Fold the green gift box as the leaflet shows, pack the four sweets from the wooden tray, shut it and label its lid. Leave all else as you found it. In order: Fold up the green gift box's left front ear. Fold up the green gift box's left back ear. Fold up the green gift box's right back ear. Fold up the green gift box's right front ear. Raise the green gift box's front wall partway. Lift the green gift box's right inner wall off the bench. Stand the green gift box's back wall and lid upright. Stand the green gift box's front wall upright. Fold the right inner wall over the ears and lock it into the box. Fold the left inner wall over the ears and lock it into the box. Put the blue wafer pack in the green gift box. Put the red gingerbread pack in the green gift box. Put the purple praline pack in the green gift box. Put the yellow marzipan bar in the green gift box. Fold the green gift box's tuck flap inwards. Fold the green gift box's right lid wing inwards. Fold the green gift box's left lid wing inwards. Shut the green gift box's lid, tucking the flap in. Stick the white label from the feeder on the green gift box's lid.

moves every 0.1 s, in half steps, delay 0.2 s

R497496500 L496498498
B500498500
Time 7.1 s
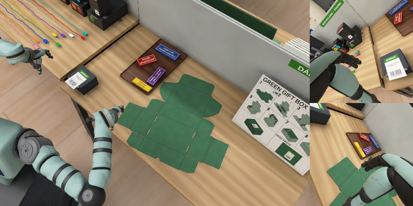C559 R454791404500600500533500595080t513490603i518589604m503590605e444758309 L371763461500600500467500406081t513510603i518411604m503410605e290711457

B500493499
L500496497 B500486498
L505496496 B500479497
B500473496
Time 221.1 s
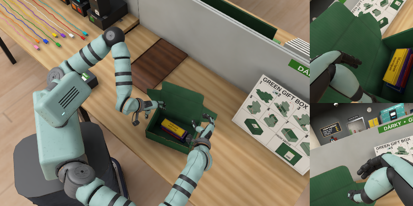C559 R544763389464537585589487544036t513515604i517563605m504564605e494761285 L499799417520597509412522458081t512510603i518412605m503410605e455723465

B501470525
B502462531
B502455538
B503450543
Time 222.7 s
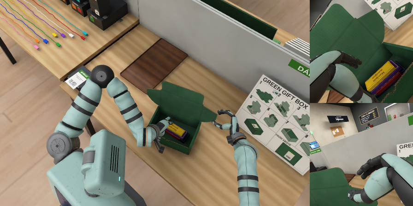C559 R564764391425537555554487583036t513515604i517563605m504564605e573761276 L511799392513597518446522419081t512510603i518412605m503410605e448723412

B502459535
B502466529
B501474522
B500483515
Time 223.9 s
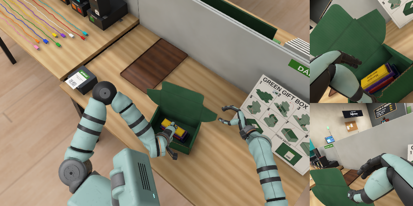C559 R570764394417537541539487591036t513515604i517563605m504564605e599761282 L517799386509597520461522411081t512510603i518412605m503410605e452723394

Re494560518
Re490572522
R497496500e483574526
Re478576532
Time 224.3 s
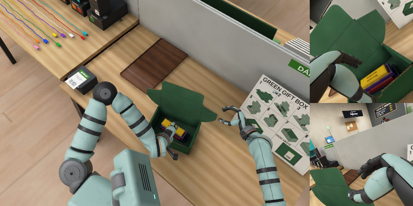C559 R570763394417538541539487591036t513515604i517563605m504564605e598772284 L517799386509597520461522411081t512510603i518412605m503410605e452723394

R496496498e470576539
Re463576546
R497496500e466556540
Re481528521
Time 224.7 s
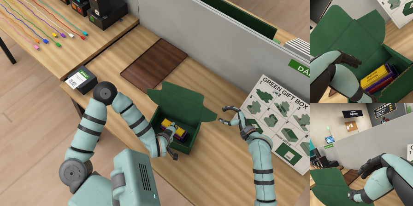C559 R570763394417538541539487591036t513515604i517563605m504564605e592789291 L517799386509597520461522411081t512510603i518412605m503410605e452723394

hold
hold
hold
R475490532 L495502515508510493500
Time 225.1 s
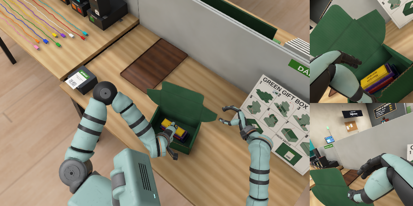C559 R570763394417537541539487591036t513515604i517563605m504564605e590792294 L517799386509597520461522411081t512510603i518412605m503410605e452723394

R450484564500502500500 L495506531515520487500
R441488572 L492510539518524484500
R442492564503502500500 L492508539518524484500
R444500551503502500500 L493508535518524484500
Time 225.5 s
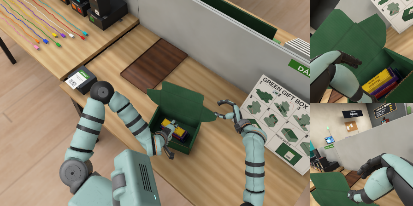C559 R562762405417537542540487591036t513515604i517563605m504564605e587790303 L517800392519594527452533419081t512510603i518412605m503410605e446728399

R451506538 L496508532518524484500
R469504519 L496506535518524484500
L496506535518524484500
L496508535518524484500
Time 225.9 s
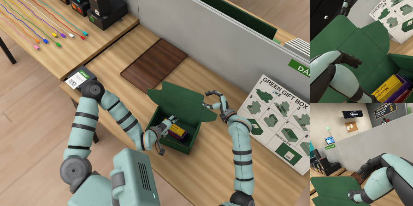C559 R552763414417537543540486590036t513515604i517563605m504564605e582790311 L517802400535587535444549434081t512510603i518412605m503410605e435736404

L497508537517524483500
R499498498 L497510539517526483500
L500514543518524484500e460538508
L505522543512516490500e480542507
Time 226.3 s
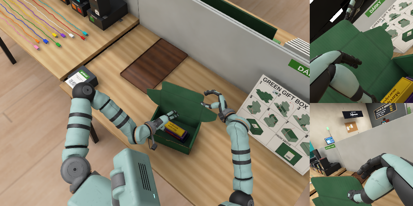C559 R552763414417537543540486590036t513515604i517563605m504564605e582790311 L517804408550578537440562449081t512510603i518412605m503410605e427742406

L510530539506508495500e500534506
L511528528e514526504
L507524515502500499500
L504514505
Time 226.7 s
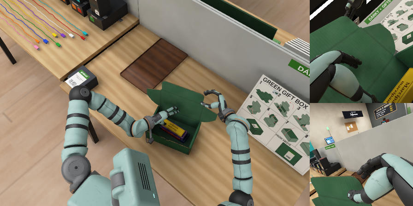C559 R552763414417537543540486590036t513515604i517563605m504564605e582790311 L519811418558572537439569461081t512510603i518412605m503410605e422750408

hold
Lt500503499
hold
Lt500505499
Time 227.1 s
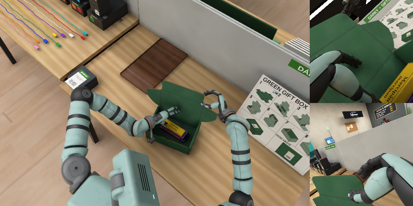C559 R552763414417537543540486590036t513515604i517563605m504564605e582790311 L519813418558572537439569461081t513507604i518412605m503410605e423751408

Lt500506498
R500496500
Lt500507498
Lt500508497
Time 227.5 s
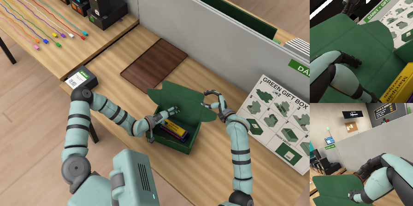C559 R552763414417537543540486590036t513515604i517563605m504564605e582790311 L519813418558572537439569461081t513507604i518412605m503411605e423751408

hold
Lt501509497
hold
Lt501509497
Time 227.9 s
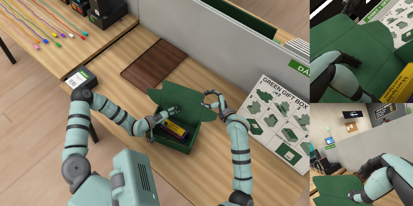C559 R552763414417537543540486590036t513515604i517563605m504564605e582790311 L519813419558572537439569461081t513508604i518412605m503411605e423751408

Lt501509496
Lt501510496m500499500
R496498501t500503500i500497500m500497500 L499504498
R488502508t500504500i500496500m500496500 L497508497
R479506513t500504500i500496500m500496500 L497510497t500511495e501520502
R475510517t500504500i500501500m500496500 L499510498e501522502
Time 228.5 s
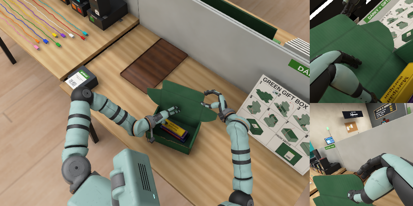C559 R552763414417537543540486590035t513515604i517563605m504563605e582790311 L519813419558572538439569461081t513508604i518412605m503411605e423751408

R473510518t500504500m500496500 Lt501513495
R475510517m500496500
R478508517499500498500t500503500m500496500 Lt501514494
R488504510t500503500m500496500 Lt501515494
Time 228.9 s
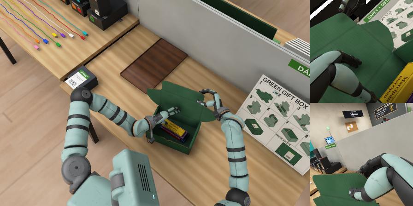C559 R547765418417537543540486590027t513520604i517561605m504558605e579790314 L519813418558572538439569461081t513507604i518412605m504410605e422753408

Rt500504500m500496500
R499498498m500496500 Lt500515494
Rt500503500m500496500 Lt500516493
Rt500503500m500496500
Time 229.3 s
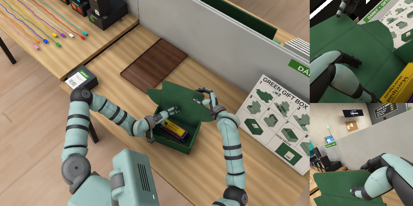C559 R544767420418538542540486590021t513524604i517562605m504553605e577791316 L519813418558573537439569461081t513508604i518412605m504410605e422752408

Rt500503500m500495500
Rt500503500m500501500 Lt501516493
Rt500503500 Lt501517493
Rt500503500m500502500 Lt501517492
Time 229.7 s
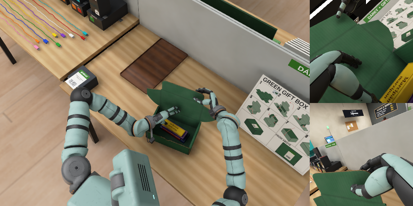C559 R544767420418538542540486590016t513527604i517562605m504549605e577791316 L519813418558572537439569461081t513509604i518412605m504411605e422752408

R500498500503500500500t500503500
R500498500516500494500t499503500 Lt501517492
R499498498528500486500t499503500
R498498494532500485500t500503500 Lt501517492
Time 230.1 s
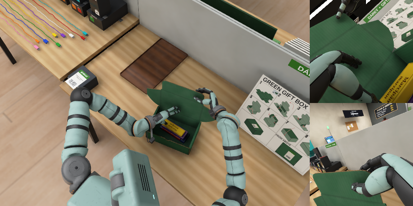C559 R544767420418537543540483590013t513531604i517562605m504551605e577792315 L519813418558572537439569461081t513509604i518412605m504411605e422752408

R495498491532500485500t500504500
R492500488532500485500 Lt501518492
R490502485535500486500t500502499i500498500m500498499 Lm500498499
R491502484535500486500t502512494i500490498m500494497e472544490
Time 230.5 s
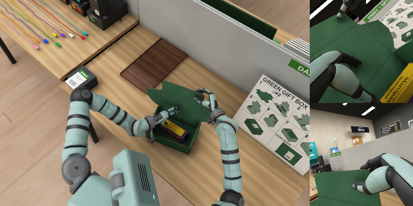C559 R544767419421535551537461584010t513534604i517562605m504551606e575798314 L519813418558572538439569461081t513509604i518412605m504411605e422752408

R491504484532500485500t503522488i500483496m500490496 Lm499497499
R491506484532498485500t504526484i500481494m500489495
R490508482532498485500t502518489i500486495m501491496
R491512481532500485500t501519488i499484494m501491495 Lm498496500
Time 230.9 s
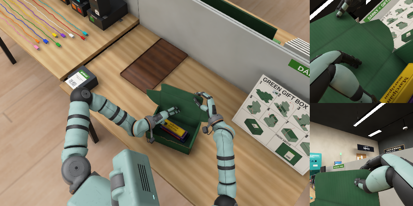C559 R543767416425530560532437571000t514542601i517557604m503548604e570807311 L519813418558572538439569461081t513509603i518412605m504412605e422753408

R491514481532500485500t501520487i499482493m501490495 Lt501517492m498495500
R491518481531500487500t500520488 Lt502517492
R493524482526500488500t499519488i500481493e458532494
R493530485521500490500e474524488 Lm497493499
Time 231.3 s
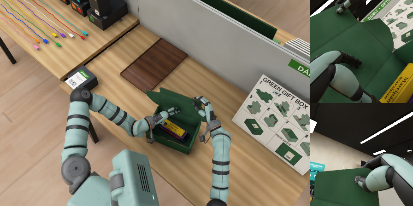C559 R540770411428521567523417550000t517545600i517557604m504547604e559818309 L519813418558572538439569462081t512509604i518412605m504413605e422753408

R495532488515498493500t497516490m501489494e484520487
R499526496507498496500t495514491m501487493e491512492 Lm497492499
Lm497492499
R501510504499500498500t495514491m500483492 Lt502517492m497492499
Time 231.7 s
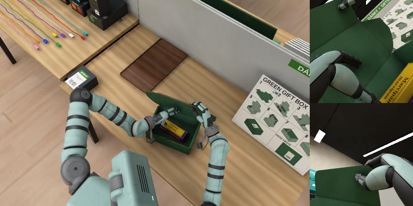C559 R539773408429515569517409537000t519547599i518557604m504550605e555821307 L519813418558572538439569462081t513510603i518412605m504413606e422753408

R500506503
hold
Rt494517489i499485494
R497508503499498498500t493514491i499487495m496487494 Lt503516492m498492498
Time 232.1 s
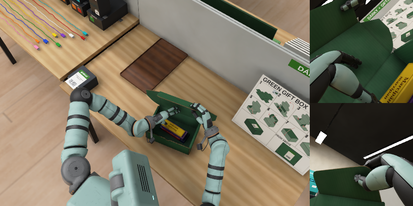C559 R539775408430514570517408536000t519545600i518554604m508551605e554822307 L519813418558572537439569461081t512509604i518412605m503411606e422753408

R497526503512498492500t492510494i499490496m496488494e484506503 Lt503516493
R498544504525500486500t491506496i499492497m497489495e467508510 Lt503515493
R501552507531500484500t492504498i499494498e459504520 Lm499494498
R502552511532498485500t494504498i500496499m501488495e467494529 Lt502514493
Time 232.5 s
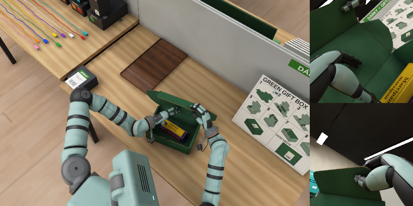C559 R539776407430513570514406532000t517544601i518555604m504552606e553822307 L519813418558572538439569461081t513510603i518412605m502409606e422753408

R506550519531498484500t497505498i500499500e479480540 Lt502513494m500498499
R507542520527500485500i500502501e487472543 Lm500500499
R503524513515500493500t501504498i499500500m500487495 Lm501504501
R498510504503498497500 Lt502512494m502505501
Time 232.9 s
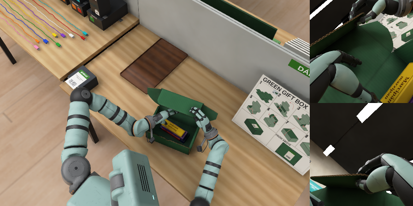C559 R540787410431503572503400507000t510540602i518551603m504555607e545821313 L519813418558573537439569461081t514510603i518412605m502404604e422752408

Lt501512495
R497504503t503505498 Lm501503501
Lt502512495
R496498501494498500500t502504499m499490496 Lt502511495
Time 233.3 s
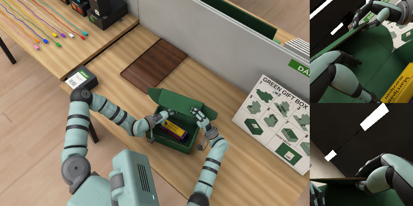C559 R541789411431499572501400499003t509538603i517551603m505556607e544819316 L519813418558573537439569461081t514510603i518412605m504409605e422752408

R492484494483498504500t500501500m500497499
R491470487469500511500t500499500i500501500m500501500
R491464487466500513500i500502500m501502500 Lt501510495
R492466491468498515500t500498500i500503500m500503500
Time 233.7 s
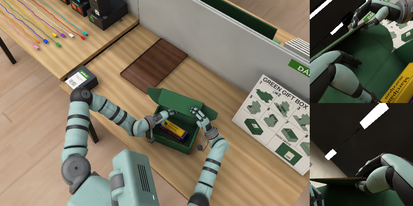C559 R540788410431501572502400504003t509538603i517551603m504555606e545820314 L519813418558573537439569461081t514510603i518412605m504410605e422752408

R495470494468498515500t500497500i500503500m500503500e543500473
R500472494468500515500t500490501i500507501m500505500 Lt501510495
R512474490468500515500t502481501i500516501m500509499 Lt501509496
R524476485468500515500t502476502i500525501m499512499
